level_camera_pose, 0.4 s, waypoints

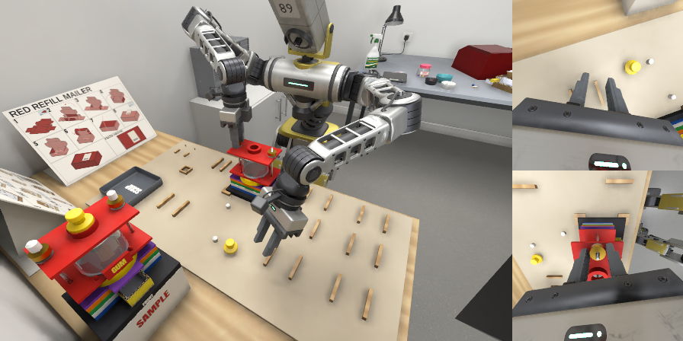R -68 388 638, 0 100 0, 31 0 95, 30. L 3 466 321, -37 91 -20, -48 0 88, 30. Base. Camera 1398, -2 62 78, 100 3 0
R483597409500600500531500595030 L501617330463591480452500588030 B500500500

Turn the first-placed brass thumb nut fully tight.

R483596409500600500521500598036
